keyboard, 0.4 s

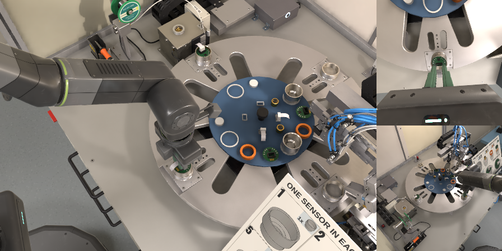R -42 805 384, 0 100 0, 58 0 -82, 13. Base. Camera 877, -2 86 51, 100 3 0

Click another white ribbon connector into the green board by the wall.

> a1 f6 x13
